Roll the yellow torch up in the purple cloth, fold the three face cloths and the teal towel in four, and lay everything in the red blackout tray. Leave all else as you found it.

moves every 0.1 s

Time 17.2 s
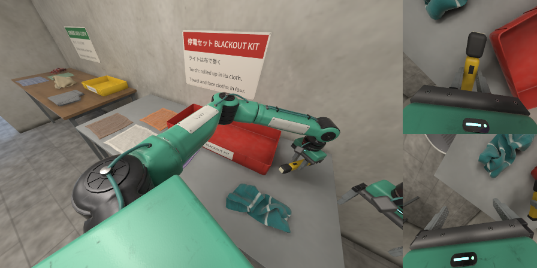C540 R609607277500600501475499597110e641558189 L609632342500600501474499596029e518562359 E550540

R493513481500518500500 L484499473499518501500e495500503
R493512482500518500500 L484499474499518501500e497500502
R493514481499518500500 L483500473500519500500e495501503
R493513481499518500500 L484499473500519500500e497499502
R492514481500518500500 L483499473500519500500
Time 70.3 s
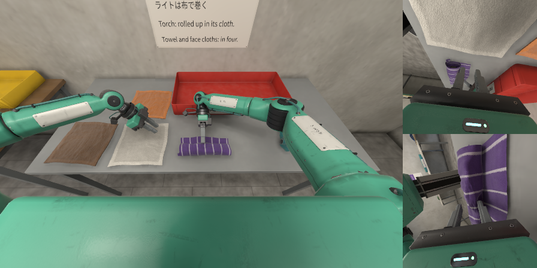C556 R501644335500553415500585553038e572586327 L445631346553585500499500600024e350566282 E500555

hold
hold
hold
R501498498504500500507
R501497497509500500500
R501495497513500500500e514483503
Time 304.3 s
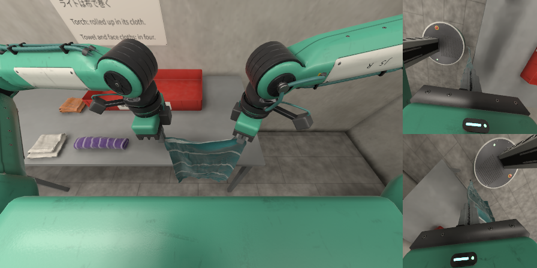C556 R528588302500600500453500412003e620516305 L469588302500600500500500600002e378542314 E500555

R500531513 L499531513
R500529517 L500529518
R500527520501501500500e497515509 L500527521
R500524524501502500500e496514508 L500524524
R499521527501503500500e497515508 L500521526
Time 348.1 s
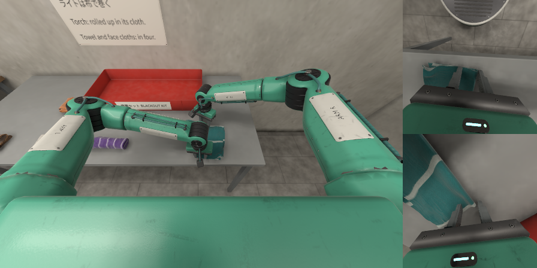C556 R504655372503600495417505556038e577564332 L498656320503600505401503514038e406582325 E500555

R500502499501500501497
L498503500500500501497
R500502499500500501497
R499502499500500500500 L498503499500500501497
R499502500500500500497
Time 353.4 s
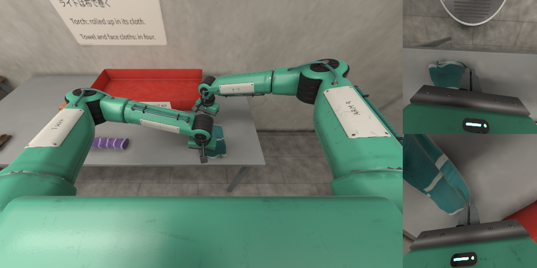C556 R506644371500600496413502548003e583556330 L500645320500600505401500514002e409576327 E500555

R507486499500497501500 L507486499
R508484499500497500500 L508484499
R507484499500496500500 L507484500
R506485499500496500500 L506485500
R505487499500497500500 L505487499
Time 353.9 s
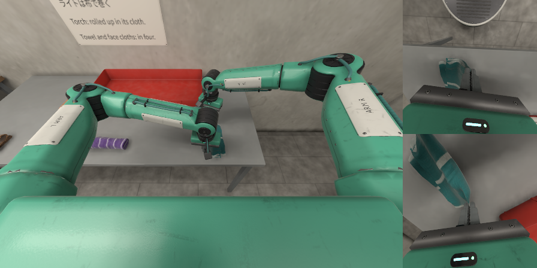C556 R510637371500600496410501543003e587552329 L503638320500600505401500514002e412572329 E500555

R504489499500498500500 L504490499
R503492499500498500500 L503493499
L502496499
R500498499
hold
hold
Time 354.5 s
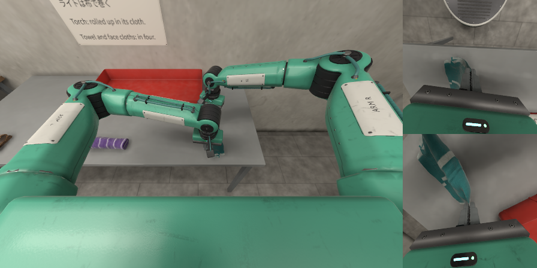C556 R511634371500600496409502540003e589550329 L505634320500600504401500514002e413571329 E500555

hold
R502492500 L502492499
R504484500500499500500 L505484500500499500500
R506476500501498500500 L507476500e507484504
R507471501501498500500 L508472501501499501500e510483504
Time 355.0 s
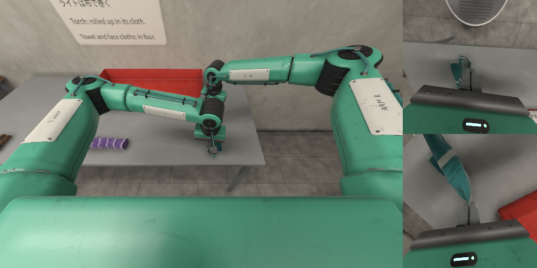C556 R513626371500600496408501539003e590547328 L507627320500600505401500513002e415567330 E500555

R507468503501498500500 L509468502501499500500e508481504
R506468504500498500500 L510468503501498500500e510484503
R505469505500498500500 L508469505e508484503
R505467507501498500500e502485497 L508469507501498500500
R505470507501498500500 L507470507
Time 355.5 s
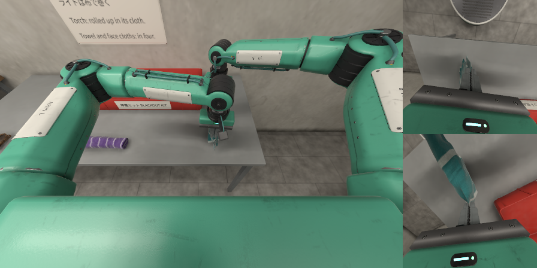C556 R516611374500600497407501536003e594539326 L511612323500600506401499510002e420557332 E500555

R504467509501498500500 L508467508501498500500
R504471507501498500500 L507470507501498500500
R504469508501498500500 L507469508501498500500
R504469508501498500500 L508469508
R504469508 L508469508501498500500
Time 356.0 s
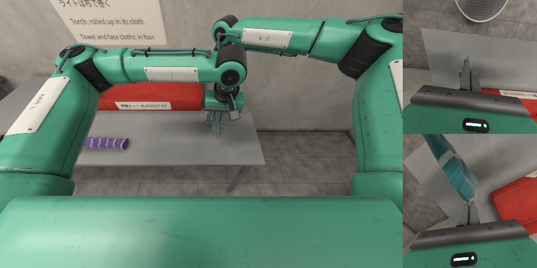C556 R519594379500600499405500532003e594533325 L516595328500600507400499507002e424549332 E500555

R504470508501499500500 L507471507
R503474506501498500500 L505474506501499499500
R502480505 L504480504501499499500
R501486503 L503486503
R501492501 L501492501
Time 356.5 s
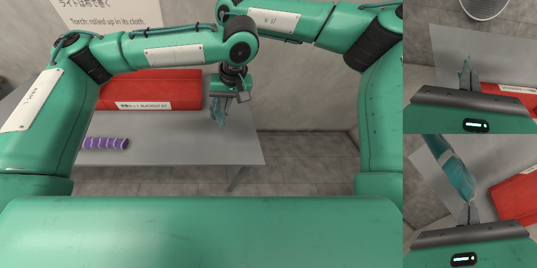C556 R520584383500600500405500531003e593528324 L519584331500600509400500505002e427542332 E500555

hold
hold
hold
hold
hold
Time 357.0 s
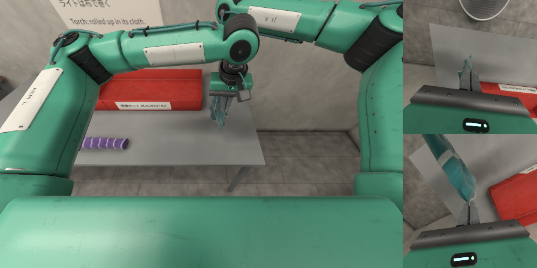C556 R520583383500600500405500531003e593528324 L519584331500600509400500505002e427542332 E500555

R498499499e496498501
hold
R499499498
hold
hold
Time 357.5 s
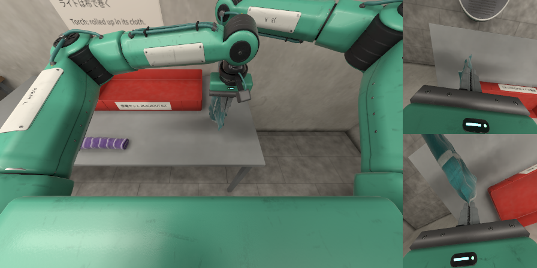C556 R520584382500600500405500531003e593527323 L519584331500600509400500505002e427542332 E500555

hold
hold
hold
hold
hold
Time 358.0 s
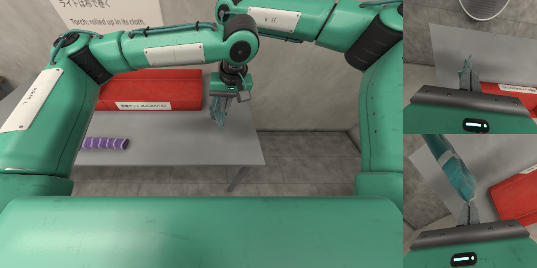C556 R520584382500600500405500531003e593527323 L519584331500600509400500505002e427542332 E500555

hold
hold
hold
hold
hold
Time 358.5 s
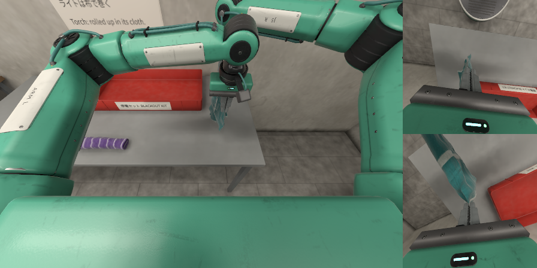C556 R520584382500600500405500531003e593527323 L519584331500600509400500505002e427542332 E500555

hold
hold
hold
hold
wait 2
R499498499500499500500 L500506499504500500500
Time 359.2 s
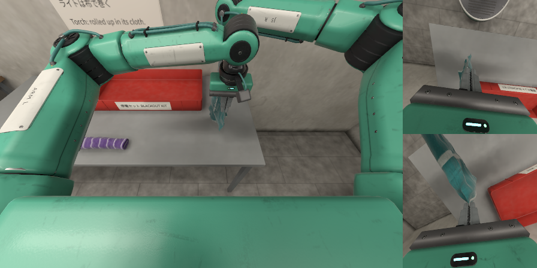C556 R520584382500600500405500531003e593527323 L519585331500600509400500505002e427542332 E500555

R499497499500498500500 L500513500507500500500
R499496499501498500500 L500517501509500500500
R500496499501498500500 L500518502510499500500
R500496499500498500500 L500520503512500500500
R500496500500497500500 L500521505513500500500
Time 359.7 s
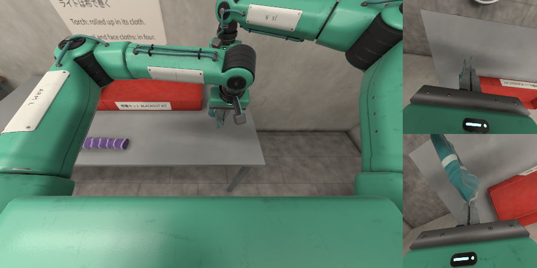C556 R520582383499600500404499527003e593527323 L519595333500596527400498505002e428544332 E500555

R499496500500497500500 L500521507513500500500
R499496499500497500500 L500522509513500500500
R499496499500497500500 L500522511514500500500
R499495499500497500500 L500523513515500500500e504505501
R500495500500497499500 L500522515515500500500e504505501
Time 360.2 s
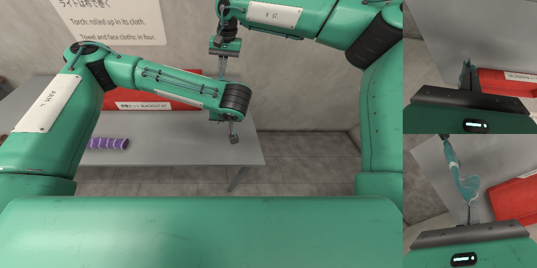C556 R520581383499600500403499522003e593526323 L519606338500588548400497504002e430547333 E500555

R500495500500497499500 L499521517515500500500e505506501
R499496499500497500500 L499519518516500500500
R499496499500497500500 L500518520516500500500
R500496499500497500500 L500517521515500500500
R500495500500497500500 L500515522515500500500
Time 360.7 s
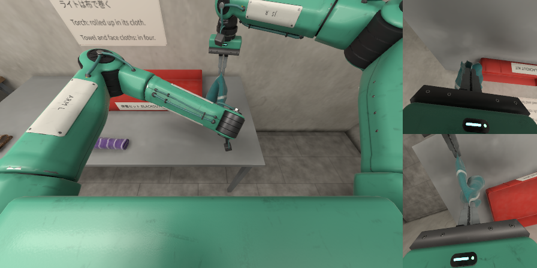C556 R520580383500600500401500516003e592526323 L519618350500569572400496503002e434551333 E500555

R499495499500497500500 L499513522515500500500e509508500
R499495499500497500500 L499511522514500500500e509505500
R499495499500497500500 L499508522513500500500
R499495499500497500500 L500506521512500500500
R499496499500498500500 L500506519511500500500
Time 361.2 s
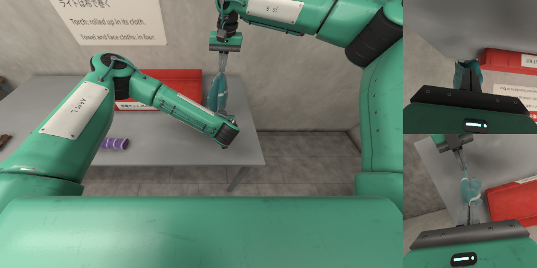C556 R520577383500600500401500511003e592525323 L520622362500550587400495502002e438554333 E500555

R500496499500498500500 L499504519511500500500
R500496499500498500500 L499503517510500500500e505503500
R500496499500498500500 L499502514508500500500
L500500508505500500500
R499497499
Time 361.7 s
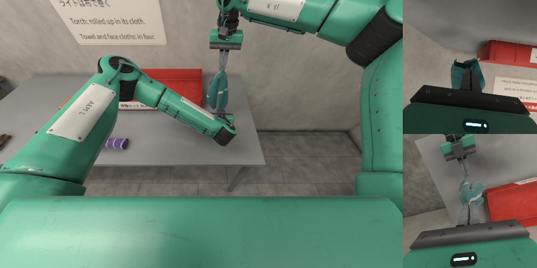C556 R520576384500600500400500508003e591525323 L520623370500537593400495502002e441556333 E500555

hold
hold
L499500499
hold
hold
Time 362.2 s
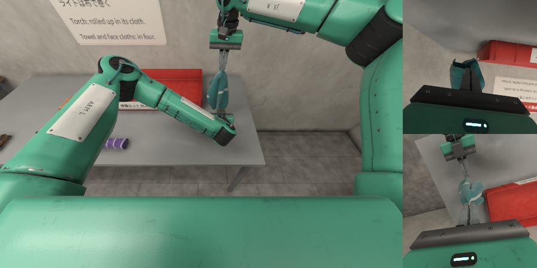C556 R520576384500600500400500509003e591525323 L520623370500537593400495502002e441556333 E500555

hold
hold
hold
hold
hold
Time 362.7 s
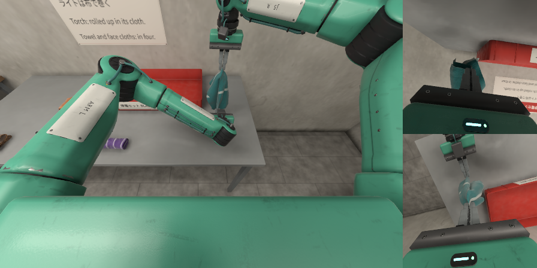C556 R520576384500600500400500509003e591525323 L520623370500537593400495502002e441556333 E500555

hold
hold
R499499498 L499500497
R499501495500502500500 L498502490497503500500
R499504491500505500500 L496505483494507500500
R498506489500506500500 L494506478493509500500e482494501
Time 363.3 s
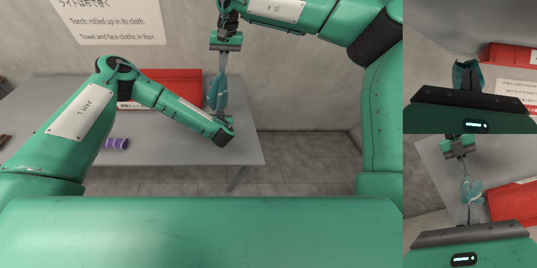C556 R520577382500600500401500512003e592525323 L519624366504541591400495507002e438555333 E500555

R497507488499506500500 L492505476493510500500e480493500
R497508488499506500500 L490504475493510501500e477492500
R498508488499507500500 L488504475492510501500e475491499
R498509487500508500500 L487504474491511501500e474489498
R498509487500508500500 L486504474491512502500
